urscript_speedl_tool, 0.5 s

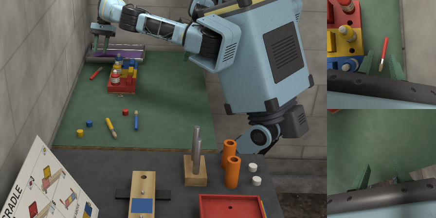R 126 757 1775, -26 97 4, 15 0 99, 54. L -272 775 1852, -13 88 -46, -96 0 27, 36. Base. Camera 898, 2 50 86, 100 -3 0

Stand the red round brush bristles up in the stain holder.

speedl(in_tool([0.000, 0.000, 0.000, 0.00, 0.00, 0.00]), a=5) # right
rq_move(129) # right
speedl(in_tool([-0.040, 0.029, 0.091, 0.00, 0.00, -0.01]), a=5) # left
rq_move(171) # left
set_base([0.000, 0.000, 0.000])
